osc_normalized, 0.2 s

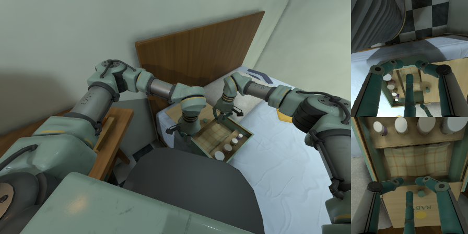R 587 -114 671, -2 -2 -100, -33 94 -1, 31, tips 0 -24 146, 21 12 147, -20 12 146. L 387 43 719, 0 0 -100, 27 96 0, 30, tips 0 23 147, 20 -12 147, -20 -11 147. Base. Camera 100 20 1208, 62 17 -77, 26 -96 0

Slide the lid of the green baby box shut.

[0.030, 0.191, -0.033, 0.000, -0.010, 0.044, 0.56, 0.000, 0.000, 0.000, 0.000, 0.000, 0.000, 0.000, 0.000, 0.000, 0.000, 0.000, 0.000, 0.000, 0.000, 0.000, 0.57, 0.000, 0.000, 0.000, 0.000, 0.000, 0.000, 0.000, 0.000, 0.000, 0.000, 0.000, 0.000]
